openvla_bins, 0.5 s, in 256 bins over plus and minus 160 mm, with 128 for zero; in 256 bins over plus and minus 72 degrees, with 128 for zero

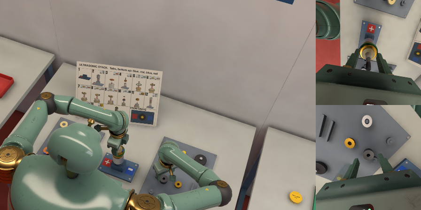R 31 319 1751, -7 61 79, -89 33 -33, 56. L -174 188 1686, -7 61 79, 35 -73 59, 50. Base. Camera 1641, 7 -60 -79

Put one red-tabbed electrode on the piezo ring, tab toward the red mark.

128 128 128 128 128 128 130 120 114 111 129 122 120 129 128 128 128
